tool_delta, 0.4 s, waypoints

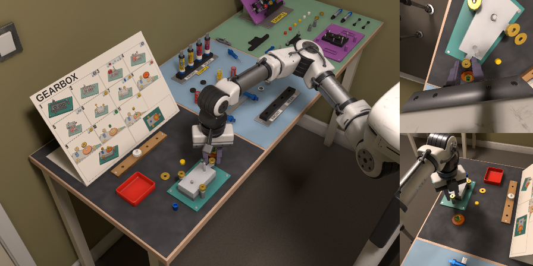R 35 893 794, 0 100 1, -100 1 -6, 25. Camera 952, 0 70 71, 100 0 0

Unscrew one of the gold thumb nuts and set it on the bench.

R500500500500501604500
